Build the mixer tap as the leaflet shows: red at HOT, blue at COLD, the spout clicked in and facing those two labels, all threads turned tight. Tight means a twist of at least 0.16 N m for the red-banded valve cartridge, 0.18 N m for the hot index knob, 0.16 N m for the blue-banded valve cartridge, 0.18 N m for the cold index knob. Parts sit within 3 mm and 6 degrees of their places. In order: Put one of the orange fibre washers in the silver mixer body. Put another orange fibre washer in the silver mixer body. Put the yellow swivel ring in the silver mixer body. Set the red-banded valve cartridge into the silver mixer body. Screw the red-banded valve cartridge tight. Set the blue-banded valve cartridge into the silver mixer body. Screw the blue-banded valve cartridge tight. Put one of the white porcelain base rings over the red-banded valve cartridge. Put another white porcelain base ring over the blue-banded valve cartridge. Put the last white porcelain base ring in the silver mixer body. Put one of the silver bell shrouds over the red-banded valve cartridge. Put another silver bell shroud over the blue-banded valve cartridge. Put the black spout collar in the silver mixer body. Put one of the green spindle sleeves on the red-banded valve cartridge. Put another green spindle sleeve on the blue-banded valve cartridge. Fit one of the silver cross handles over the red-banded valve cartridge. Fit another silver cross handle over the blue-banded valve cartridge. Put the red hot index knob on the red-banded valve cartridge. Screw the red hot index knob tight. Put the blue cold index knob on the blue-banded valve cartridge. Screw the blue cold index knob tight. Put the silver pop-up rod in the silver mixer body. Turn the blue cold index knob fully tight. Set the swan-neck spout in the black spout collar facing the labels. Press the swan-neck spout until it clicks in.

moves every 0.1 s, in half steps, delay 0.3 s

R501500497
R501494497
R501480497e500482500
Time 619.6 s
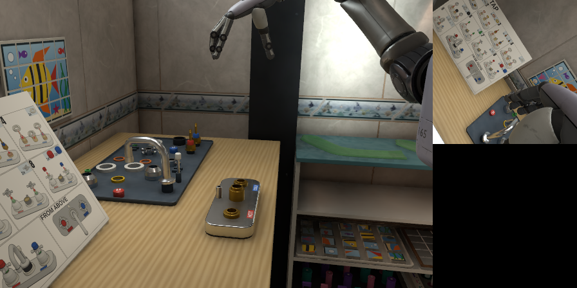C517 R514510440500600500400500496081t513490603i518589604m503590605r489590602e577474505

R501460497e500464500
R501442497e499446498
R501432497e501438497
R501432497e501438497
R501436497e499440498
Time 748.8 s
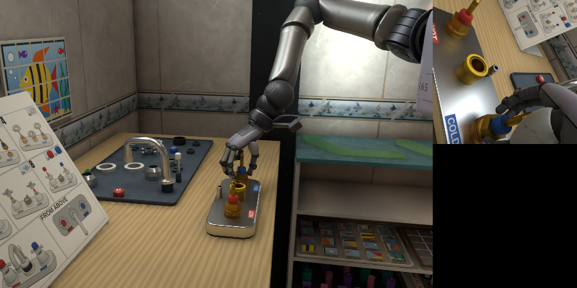C517 R517581474500600500407500463032t513518604i520563605m505563604r492534555e564487533

Rt500505500i500494500m500495500
Ri500494500m500495500
Rt500504500i500499500m500495500
Rt500499500m500495500
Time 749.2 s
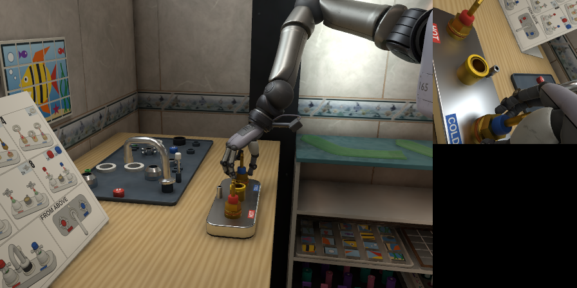C517 R517581474500600500407500462030t513519604i520561606m505561605r492534556e564487533

Rt500507498i500494498m500498499r500500499
R502500498500508500500t501514497i499490498m500496498r500500497
R502498500500546500500t501515496m500495498
R504496499500592500500i499491498m500495498
R506496499500630500500r500500498e451530452
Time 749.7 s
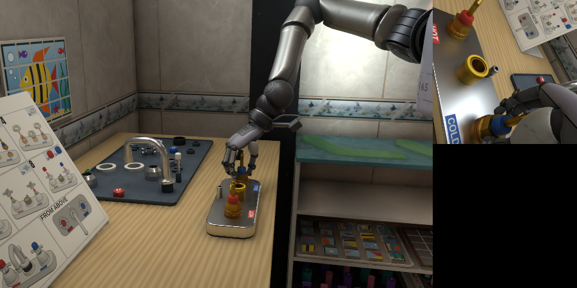C517 R517581474500600500407500462025t513521605i520559606m505557605r492534555e564487533

R508496497500648500500m500494498r500500498
R509496496500654500500t502514496i498490498r500500498
R509496494502656500500t503516495i498489497m500493497r500500498
R509496494502656500500t503518495i498488497m499491497r500500498e446536414
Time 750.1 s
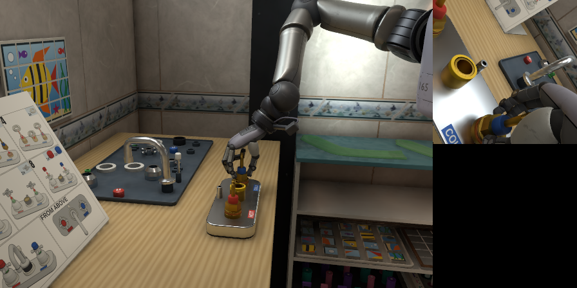C517 R517581474501600499400501499022t512522604i521558606m505557605r492534552e561489530

R509496492502656500500t503518494r500500498e455544419
R507496495502656500500t502518494r500501498e465548433
R505498495502656500500i497487496m500491496
R504496497502656498500
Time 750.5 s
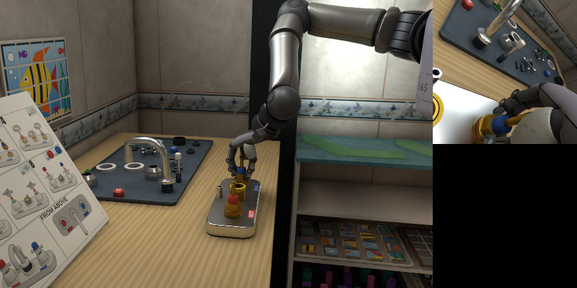C517 R517581474500600499432501574022t513523604i521558606m505557605r492534550e551494516

R502498498500656498500
R500496500500656498500m500492497r500501499
R500496500500648500500t500514496i499490498m500494498
R500498500500610500500t500505499i500497499m500498499
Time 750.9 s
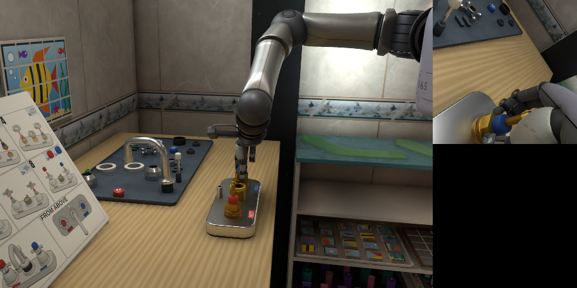C517 R517581474500600500510500599022t514523604i521558606m505556605r492535548e546501507

R500498502500556500500t500499500i500501500m500501500r500499501
R500498502500480500500t501499500i499503500m500502500
R500498500500416502500t501498500i499504500m500503500
R502498498500372502500t501497500i500505500m500505500e500474502
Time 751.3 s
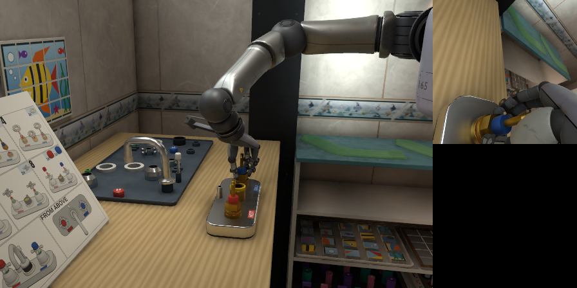C517 R517581474500600500578500563023t514522604i521558606m505556605r492536547e546506505

R504498497500352502500t499491500i500507500m500508501r500499503
R505498495500346500500t498491500r500499505
R506496497500344500500t499494500m500504500r500499505
R507498495500344500500t499499500i500501500r500500504
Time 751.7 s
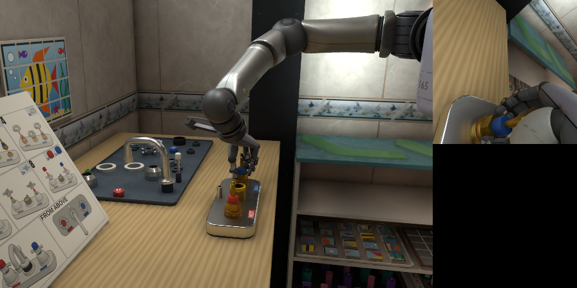C517 R517581474500600500560500580030t514519605i520562606m505560605r492535548e545505505

R507498495500344500500e530460562
R509498494500344500500r500500502e537464568
R508496497500344502500r500500501e550468582
R506496497500344502500e562470592
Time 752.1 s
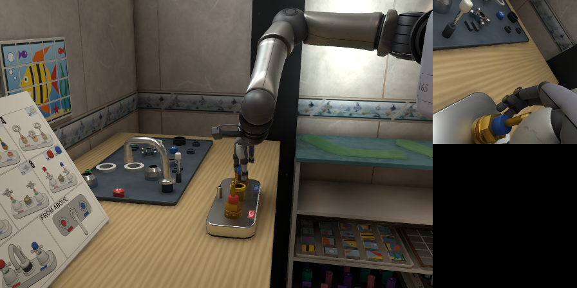C517 R517581474500600499480501598043t513511605i520567606m505566605r492533554e547498509

R504498499500344502500t500504500i500496500m500496500
R500498502500344502500t500505500i499497500m500498500
R498498502500352502500t500503500i500497500m500497500
R496498503500392502500t500510500i500494500m500491500e544480541
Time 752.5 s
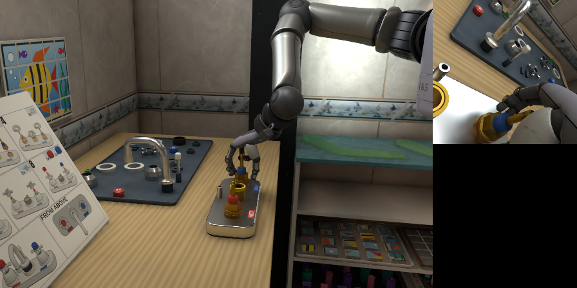C517 R518581474500600499413501549043t513512605i520567606m505566605r492533555e554493521

R494498501500438502500t500505500i500494500m500490500
R496500499t500505500i500493500m500501500
R499500496500492500500t500501499i500498499m500499499
R502500498t500507499i500497499m500496499r500500499
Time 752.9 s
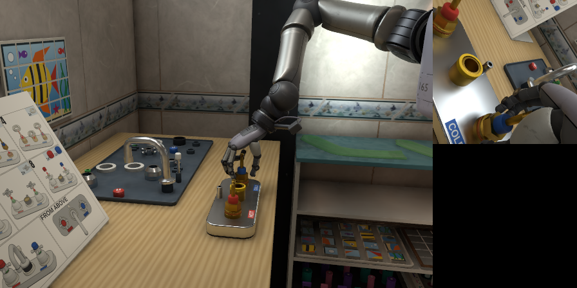C517 R518581474500600500404500473032t513517605i520562606m505562605r492533555e564488533

R500500498500508500500t501512497i499494498m500493498r500500498
R502498500500548500500t501514496i499493498m500493498r500500497
R504496499500594500500t501514496i499492498m499492497
R506496497500630500500r500500498
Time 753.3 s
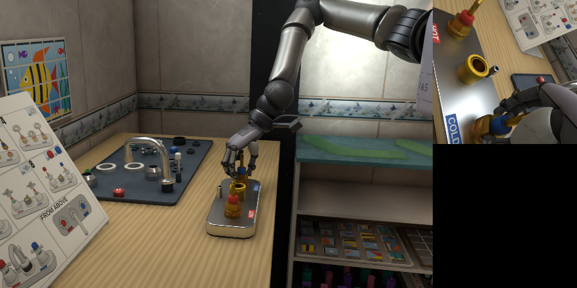C517 R517581474500600500407500462025t513521604i520558605m505559605r492534555e565488533

R508496497500648500500r500500498
R507496493500654500500t503514496m500494498r500500498e428528409
R509496492502656500500t504515495i498491498r500500498e434534406
R507496493502656500500t504517495i498490498m500492498r500500498e446540414
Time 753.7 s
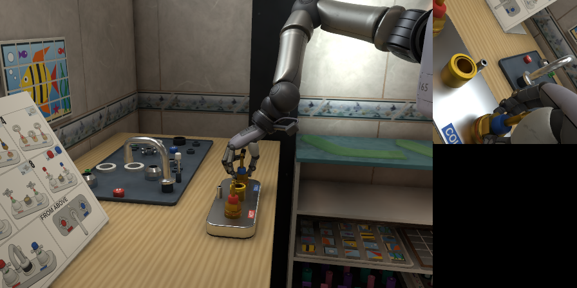C517 R517581474501600500400501499021t512523604i520557605m505556604r492534552e561490530

R507496493502656500500t504518494i498489497m500492497r500501498
R503496493502656500500
R501496496500656500500r500501499
R499496496500656500500
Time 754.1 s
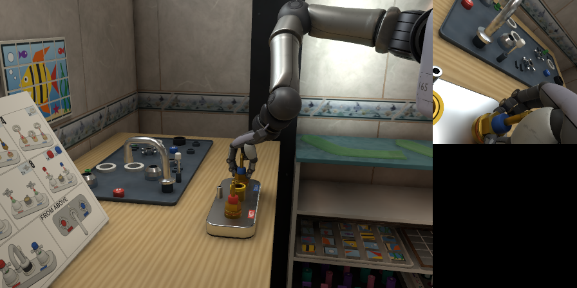C517 R517581474500600499432501574021t512524604i520558605m505556605r492534550e551495517

R500496498500654500500
R498496500500654500500r500501499
R498496502500648500500t503513496i499492498m500494498
R498498502500608500500t501505499i500497499m500498499
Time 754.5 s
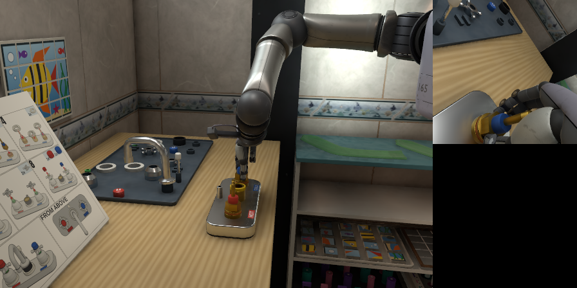C517 R517581474500600499511501599020t512524604i520557605m504556604r492535548e546501507

R501498504500556500500t500499500i500501500m500501500r500499501
R500498502500478500500t501498500i500503500m500502500e500500500
R500498502500414500500t502497500i500504500m500503500
R502498500500370502500t502497500i500505500m500504500
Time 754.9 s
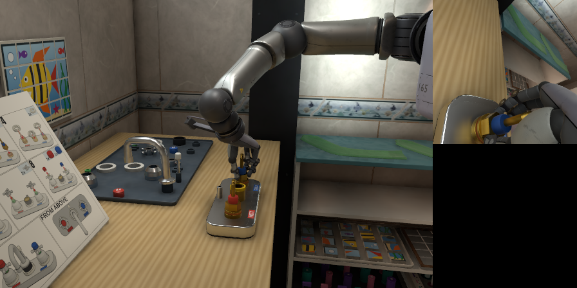C517 R517582474500600499578500562021t511523604i521557605m504556604r492536547e546507505

R504498497500352502500t501491500i500507500m501510500r500499503
R505498495500346502500i499505500m501507500r500499505
R507498495502344500500t500495500r500499505e515460536
R509498494502344500500r500500504e521460549
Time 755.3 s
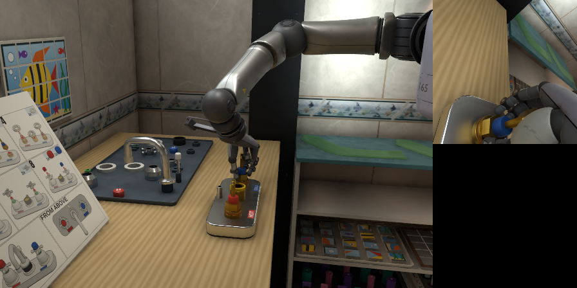C517 R517582474500600499559501580029t512519604i521561605m504560605r492535548e546505505

R509498494502344500500e530462562
R507496495500346500500e537460570
R505498495500346500500r500500501e547466581
R506496499500346500500
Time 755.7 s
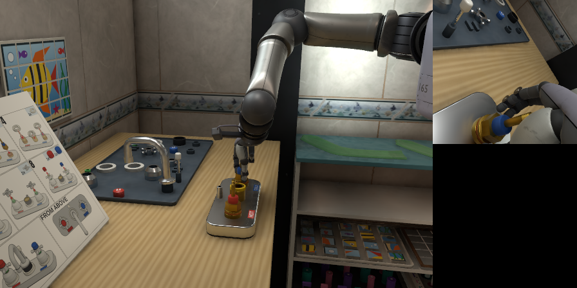C517 R517582474500600500479500598041t512512604i520566605m505567605r492533554e547499510

R506496501500344502500t501504500i500497500m500497500
R500498502500344502500i500498500m500499500
R494500501500350502500t501510499i500495500m500496500r500500498e565476565
R492500501500390502500t500501500i500499500m500499500r500501500
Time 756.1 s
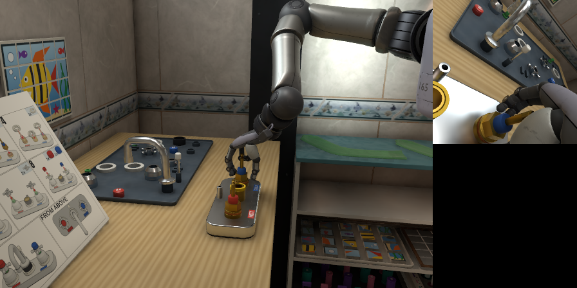C517 R518581474501600499413501550042t512512604i520566605m505567605r492534555e554493521

Rt500508499i500496500m500496500r500500499
R498498498t500497500i500501500m500499500r500500501
R499498496498492500500i500501500
Rt500496501
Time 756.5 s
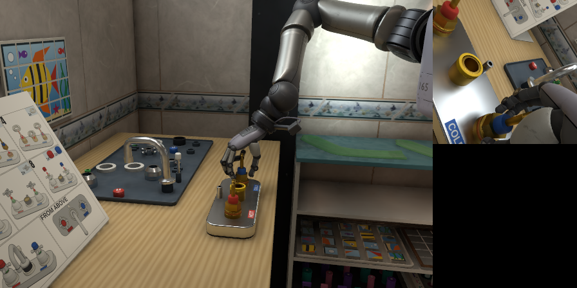C517 R517582474500600500404501473031t513519604i520562605m505563605r492534554e564489533

hold
hold
hold
Rt500507500i500495500m500496501
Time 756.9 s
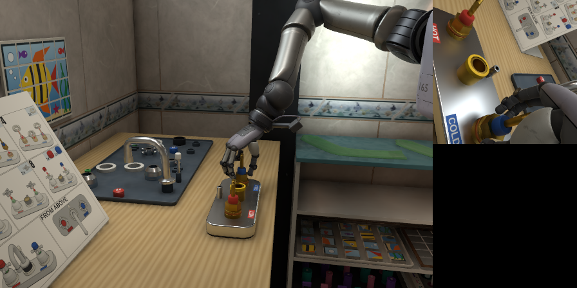C517 R517582474500600499407500462033t513517604i520563605m505562605r492534555e565489534

hold
Rt500506499i500495500m500495500
Rt500501500i500495500m500494500
Rt500503499i500499500m500499499
R500498498502508500500t501510498i500497499m500497499r500500499
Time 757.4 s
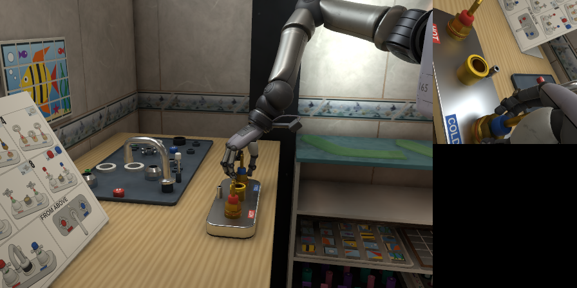C517 R517582474500600499407500462028t513519605i520559605m505560606r492534555e565489534

R502498500502542500500t502519495i499494498m500495497r500500497
R504496499502582500500t502522493i499492497m500492497
R504496497500616500500i499491497
R505496495500632500500i499490497m500492497r500500498e442528439
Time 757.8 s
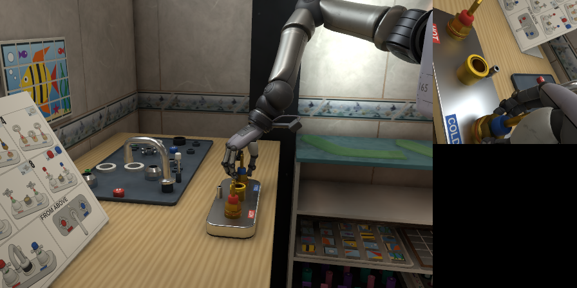C517 R517582474500600499407500463025t513520605i520557605m505557605r492534555e565489534

R505496493500638500500r500500498
R505496493500638500500r500500498
R505496493502638500500r500500498
R505496493502638500500
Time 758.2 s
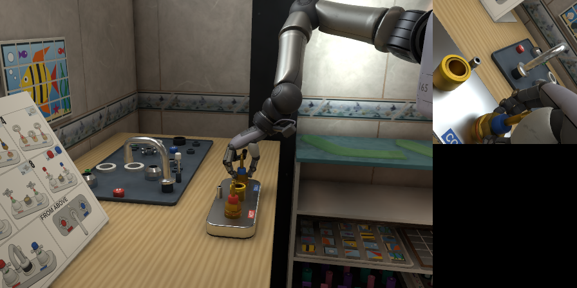C517 R517582474501600499401501513022t512522604i520557605m505556605r492534552e559491529

R503496493502640500500t504519494r500501498
R501496496502632500500t503515496i498492498m499493498e471538442
R498498498500598500500t501505499i499497499m500498499r500500501
R496498503500550500500t500499500i500501500m500501500
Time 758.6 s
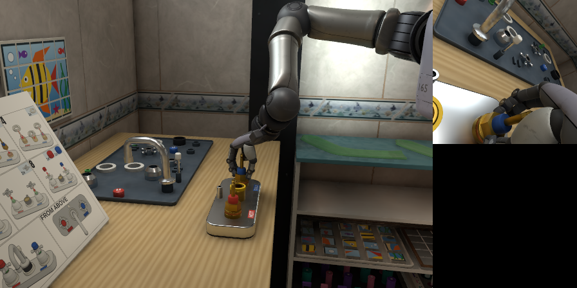C517 R517582474500600499436501577021t512523604i521557605m506556605r492534550e550496516

R500498500500484500500t500498500i500502500m500502500
R504498497500430502500t500498500i500503500m500503500
R502498498500394502500t501497500i500505500m500504500
R500500500500386500500t501492500i500507500m500508500r500500502
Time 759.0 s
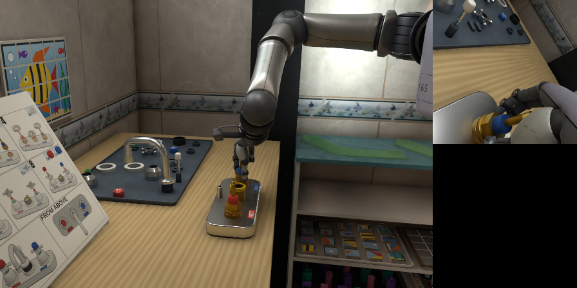C517 R517582474500600500490500599024t511521604i520558605m505557605r492534550e547501509

R500500500500414500500t501493500r500500504e522482543
R502500500500450500500r500500504
Rr500500503
hold
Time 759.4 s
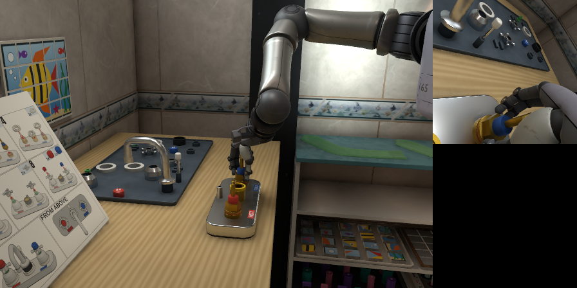C517 R517582474500600500449500586034t512517605i521563605m505562605r492534550e549497513

Rr500500501
hold
R500498498500516500500t501504500i499499500m500499500
R502498498500546500500t501515498i499494500m500494499r500500499
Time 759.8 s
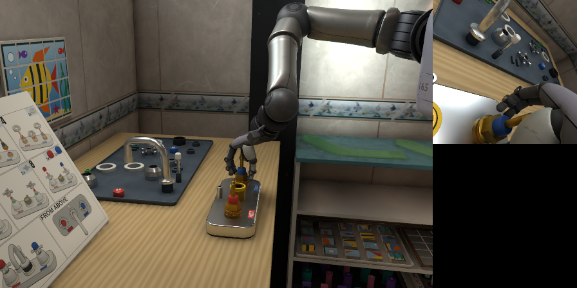C517 R517582474500600500431500573042t512512604i520566605m505566605r492534555e551496517

R501498496500560500500t500507500i500493500m500493500r500500501
R501498496500548500500t500509500i500489500m500489500r500500501
R500498498t500501500i500499500m500500501
Rt502513496i499497499m500497498r500500498
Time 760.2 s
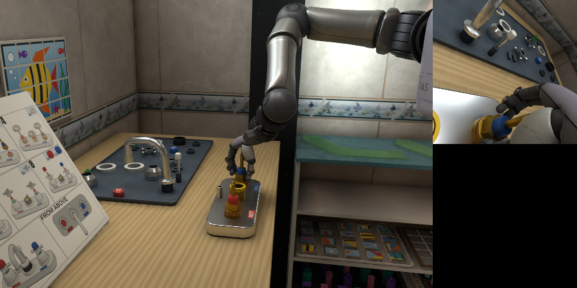C517 R517582474500600499441501580031t513520604i520563605m505563604r492534555e550496516

Rt503525490i499492497m499491495
R500500500502502500500t504529488i499488497m499488495r500500497
R500498500502514500500i499489497
R500498500502534500500t504529488i498485496m500486496r500500498
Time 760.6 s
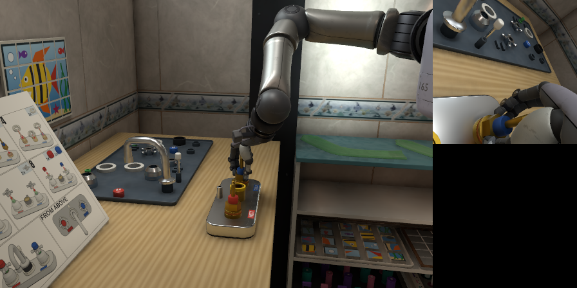C517 R517582474500600499454501589023t512522604i519557605m505559604r492534555e549498513

R500498500500554500500r500500498
R500498500500568500500t505530487r500500498
R500498500500574500500m500487495r500500498
R502498500500576500500e493524483
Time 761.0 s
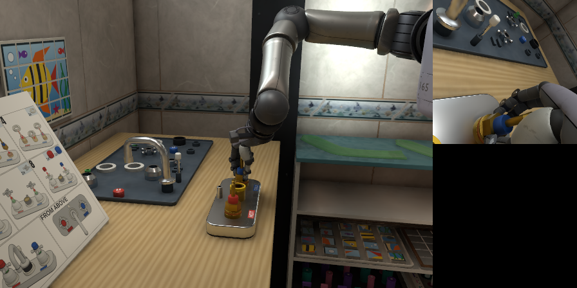C517 R517582474500600500463500593021t511524604i520556605m505558604r492534552e548498512

R502498500500576500500r500500498
R502498500500576500500
R502498500500576500500
R502498500500576500500r500501499
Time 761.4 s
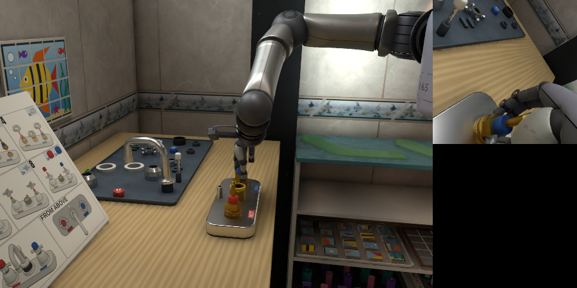C517 R517582474500600500502500600021t511524604i520556605m505558605r492534550e546501508

R502498500500576500500
R502498500500576500500t510529487
R504498499500578500500t512529487i497487495r499501499
R504498499500578500500
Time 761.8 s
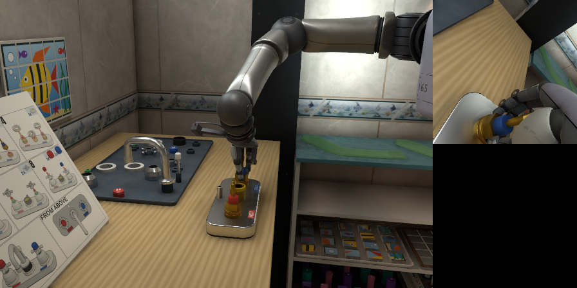C517 R516582474500600500541500591019t507525603i521555605m505557605r492535548e546504506

R504498499500568500500t508516496i498493498m500493498
R504498499500548500500t501500500i500500501m499500500r501499501
R504498499500528500500t502498500i500502500m500502500
R502498498498514500500t503497500i500503500m500503500
